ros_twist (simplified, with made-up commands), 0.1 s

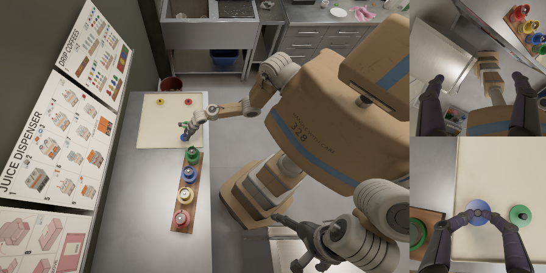R 311 -536 56, 34 -25 -91, -59 -80 0, 11, tips 0 -14 146, 0 14 147. L 383 142 559, 0 0 -100, 0 -100 0, 126, tips 0 75 146, 0 -74 147. Base. Camera 567 -12 1134, -29 -36 -89, -79 62 0

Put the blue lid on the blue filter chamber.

right_twist: {linear: {x: 0.021, y: 0.023, z: 0.209}, angular: {x: 0.00, y: 0.00, z: 0.04}}
right_gripper: {position: 0.000}
right_thumb: {thumb_x: 0.000, thumb_y: 0.000, thumb_z: 0.000}
right_index: {index_x: 0.000, index_y: 0.000, index_z: 0.000}
left_twist: {linear: {x: 0.000, y: 0.000, z: 0.000}, angular: {x: 0.00, y: 0.00, z: 0.00}}
left_gripper: {position: 0.126}
left_thumb: {thumb_x: 0.000, thumb_y: 0.000, thumb_z: 0.000}
left_index: {index_x: 0.000, index_y: 0.000, index_z: 0.000}
cmd_vel: {linear: {x: 0.000, y: 0.000}, angular: {z: 0.00}}
